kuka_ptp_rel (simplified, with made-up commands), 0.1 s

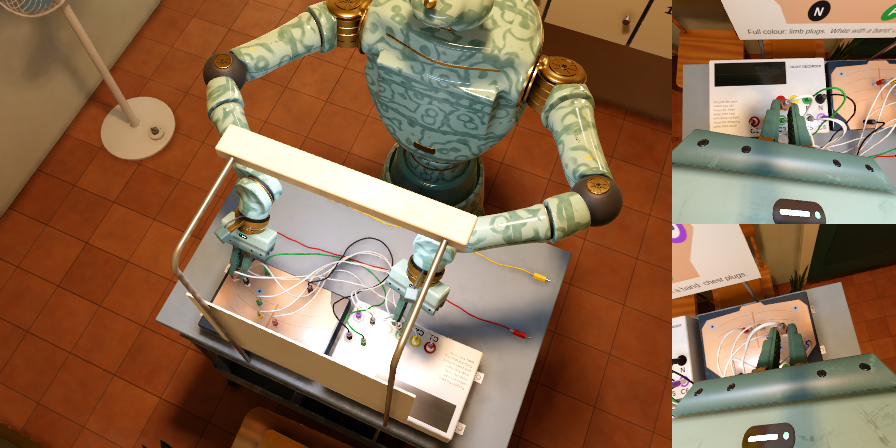R joints 107 37 -98 86 86 -79 78, 680 -225 183, 60 -7 -80, -1 -100 7, 12. L joints 115 31 -105 92 94 -75 74, 645 137 205, 58 -6 -82, -23 -97 -9, 12. Torso joints 291. Base. Camera 989 226 1429, -36 -22 -91, -43 90 -5

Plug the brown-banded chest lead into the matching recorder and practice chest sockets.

R: PTP_REL {A1 -2.12, A2 -0.55, A3 -0.28, A4 0.14, A5 -4.27, A6 1.81, A7 3.91}
R: GRIP(0.4)
L: PTP_REL {A1 -2.10, A2 -1.15, A3 -0.39, A4 0.02, A5 -4.49, A6 1.49, A7 4.36}
L: GRIP(0.4)
